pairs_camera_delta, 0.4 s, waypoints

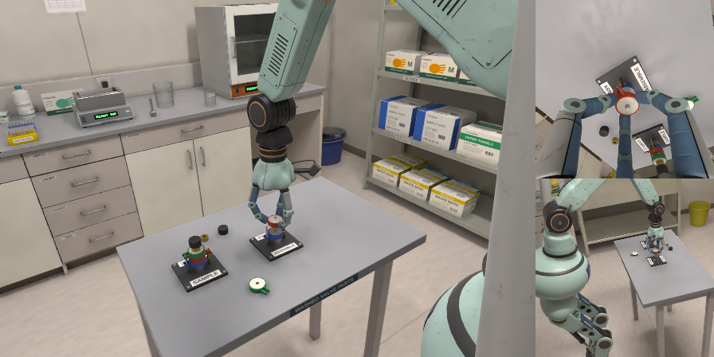R 17 89 817, 4 89 45, -46 42 -78, 30, tips 0 -20 145, 22 13 146, -20 12 146. Base. Camera 524, -3 -89 -45

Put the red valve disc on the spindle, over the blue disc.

position x=+1 y=+17 z=+8 grip=-15 thumb thumb_x=+0 thumb_y=+8 thumb_z=-3 index index_x=-17 index_y=-8 index_z=-7 middle middle_x=+17 middle_y=-5 middle_z=-8 | base forward=+0 left=+0 turn_left=+0.0
